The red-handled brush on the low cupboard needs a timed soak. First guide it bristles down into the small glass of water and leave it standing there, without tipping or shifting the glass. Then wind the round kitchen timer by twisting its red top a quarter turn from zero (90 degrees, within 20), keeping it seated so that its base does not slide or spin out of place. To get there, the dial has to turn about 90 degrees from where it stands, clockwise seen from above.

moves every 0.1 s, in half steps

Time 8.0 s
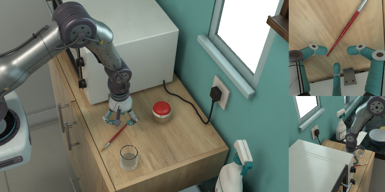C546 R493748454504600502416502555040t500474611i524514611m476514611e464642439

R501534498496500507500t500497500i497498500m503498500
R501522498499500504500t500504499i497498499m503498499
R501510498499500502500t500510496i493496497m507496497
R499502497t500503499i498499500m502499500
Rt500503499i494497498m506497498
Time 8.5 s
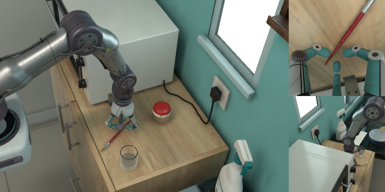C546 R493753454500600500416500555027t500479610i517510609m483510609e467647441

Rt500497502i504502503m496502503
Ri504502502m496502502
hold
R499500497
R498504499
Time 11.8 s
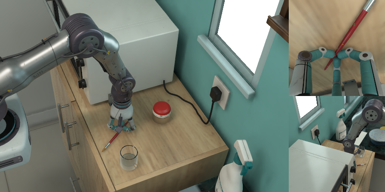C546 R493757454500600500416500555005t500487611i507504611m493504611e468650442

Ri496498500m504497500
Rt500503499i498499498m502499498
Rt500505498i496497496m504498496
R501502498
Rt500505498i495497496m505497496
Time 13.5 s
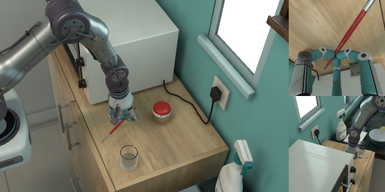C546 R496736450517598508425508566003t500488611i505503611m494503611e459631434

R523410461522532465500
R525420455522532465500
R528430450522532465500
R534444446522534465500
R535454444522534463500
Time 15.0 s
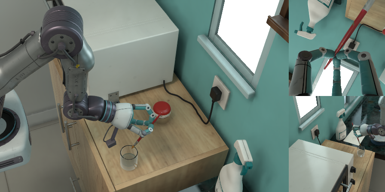C546 R515709420590542509491498600003t500488611i505503611m494503611e462628415

hold
hold
R498508499
R496516499
R496526499
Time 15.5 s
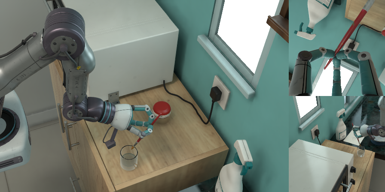C546 R515710420590542509491498600003t500488611i505503611m494503611e463629415

R494534498
R492538498
R490538497
R488536498
R488532498
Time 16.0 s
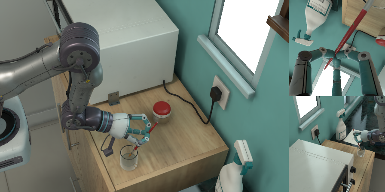C546 R513720420590542510491498600003t500488611i505503611m494503611e471640416

R488530498
R489530496
R490522497
R494514498
hold
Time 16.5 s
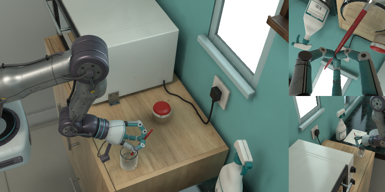C546 R511727420590542510491498600003t500488611i505503611m494503611e475648417

R499502497
hold
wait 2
Rt500502499i499499498m501499498
Rt500498499i505503499m496503499
Rt500495500i509505500m491505500
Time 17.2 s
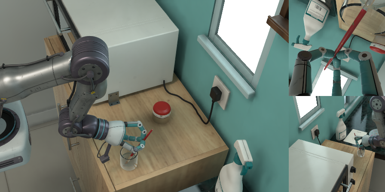C546 R510727420590542509491498600006t500487611i507504610m493504610e475649417

Rt500495500i510506500m491505500
Ri507504501m493504501
hold
Ri501500500m499501500
hold
hold
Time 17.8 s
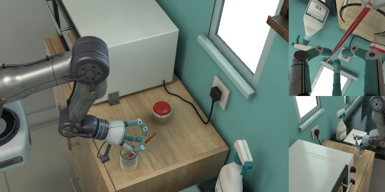C546 R510727420590542509491498600021t500483611i515509611m485509611e475649417

hold
R500496500t500499500i501501500m499501500
R503490499t500496500i503502500m497502500
R504482499499500502500
R506478500t500495500i505503500m495503500
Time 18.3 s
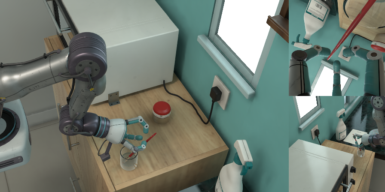C546 R511725420590543509490498600027t500479611i517510611m482510611e474646416

R506476500499500502500t500496500
R508474502499498504500t500495500i504503500m496503500
R506476508496496505500t500495500i504502500m496502500
R501478515492492506500t500496500i504502500m496502500
R497480529484484510500t500495500i505503500m495503500
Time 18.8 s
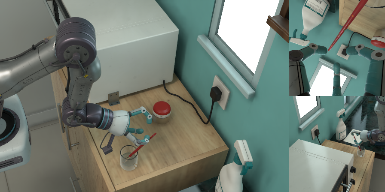C546 R513719422588546511487501599040t500473611i523513611m477513611e468636417

R495484542479476512500
R493486550475472513500t500495502i505503503m495503503
R494488553472468514500t500496504i506503506m494503506
R497490556472468514500t500495505i505503505
R500496554472468514500i504502505m496502505
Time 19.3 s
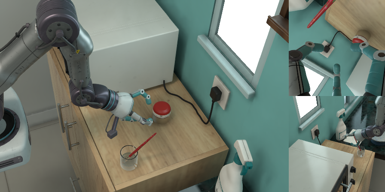C546 R511716437576562520459522588057t500465615i531518616m469518616e458626422

R504502554472468514500t500495505i503502504m497502504
R508506555473466512500i503502503m497502503
R512512554475466513500t500495505i504502504m496502504
R515518553475468513500t500498502
R517524552475468513500t500494503i504502503m496502503
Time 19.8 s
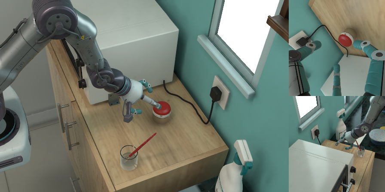C546 R514720451561576524431535564069t500460621i536521622m464521622e456625428

R520528550475468513500
R520528548477468514500t500493501i504503501m496503501
R517526545479470512500
R513520533484476510500t500496500i503502500m497502500
R509512519490486505500
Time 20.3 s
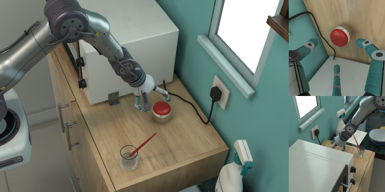C546 R519727463546586522414536537082t500452623i541524623m459524623e460633435

R503506509
R499500502500498500500
hold
hold
R504504499498500506500t500502500i499500500m501500500
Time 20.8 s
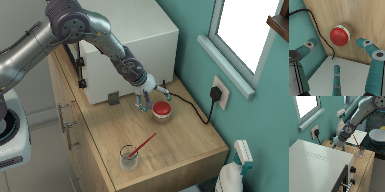C546 R519727464545587522413536535083t500451623i542524623m458524623e461634435

R510510501494500511500
R515518505490500520500
R519522506487500527500i498499500m502499500
R523524507487500529500i499500500m501500500
R523526507487500529500i499499500m501499500
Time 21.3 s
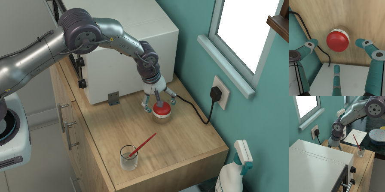C546 R524733466524596512407519532080t500453623i540523623m460523623e466644438

R523530507486500531500t500504500i494496500m506496500
R519534506487500527500t500503500i498499500m502499500
R511536504492500518500t500503500i495497500m505497500
R504536501495500509500i500500501m500500501
R501528498499500504500i501500500m499500500
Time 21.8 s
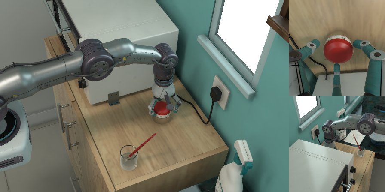C546 R527743467506600503405505531072t500456623i537521623m463521623e473670441

R501518498499500502500i501501500
hold
hold
hold
Rt500505496i496497496m504497496
hold
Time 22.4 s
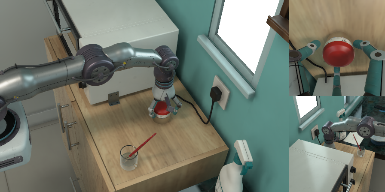C546 R527745467505600502405504531068t500459621i535520621m465520621e474674442

Rt500505495i496498495m505497495
Rt500505495i501500500m504498495
Rt500504496m504498495
Rt500503497m504498495
Rm499500501
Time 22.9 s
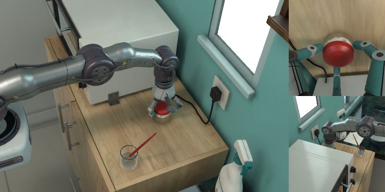C546 R527745467505600502405504531060t500465615i535520620m470517615e474674442

Rt500501502i495497499m503498500
Rt500502503i490494498m507496500
Rt500506502i487493497m511494497
Rt500506500
Rt500506499i490494498
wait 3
Ri490494498
hold
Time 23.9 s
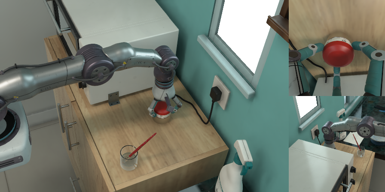C546 R527745467505600502405504531057t500466618i533519620m470517616e474674441

R496498499
hold
hold
hold
R499500497
R499502497500504500500t500507498i490493498m508494498
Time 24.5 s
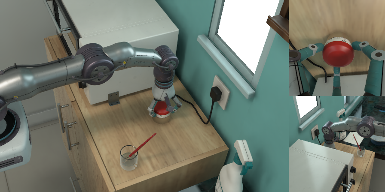C546 R527745467505600502405504531057t500466618i533519620m470517616e474674442

R499502497500516500500
R499502497502530501500t500506498i490493498m508494498
R499502496502540501500i490493498m508494497
R499502496502548501500i490493498m508494497
R499502497502552501500i491493498m509493497
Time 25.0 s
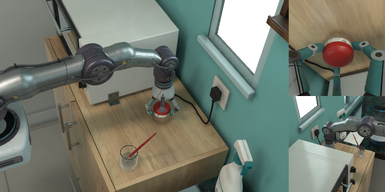C546 R527745467505600502418503557057t500466617i533519620m470517616e474674441

R499502497502552501500i491493499m508493498
R499502497502552501500i491493499m508493498
R499502497502552501500i491493499m508493498
R499502497502554501500i491493498m508493498
R499502497502554501500i491493498m508493497
